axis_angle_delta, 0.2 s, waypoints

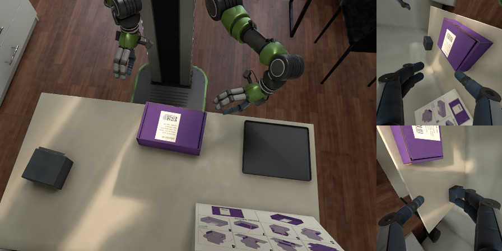R 360 -73 209, 71 -11 -69, 69 -9 72, 59, tips 0 -39 146, 12 38 147, -12 38 147. L 453 276 214, 34 -82 -45, -13 43 -89, 60, tips 0 39 145, 12 -37 147, -12 -38 147. Base. Camera 879 193 1034, -39 -3 -92, -12 99 2

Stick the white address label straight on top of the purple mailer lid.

done
